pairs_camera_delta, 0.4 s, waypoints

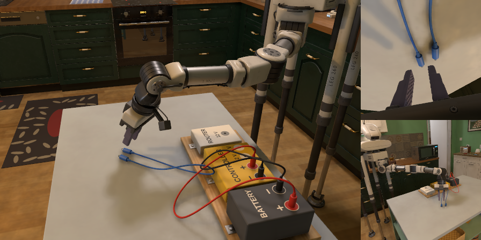R -145 53 896, -37 70 61, -46 43 -78, 26. Base. Camera 544, 0 -87 -49

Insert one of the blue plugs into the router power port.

position x=-9 y=+35 z=+25 rotation rx=+0.1 ry=-0.2 rz=-0.7 | base forward=+0 left=+0 turn_left=+0.0
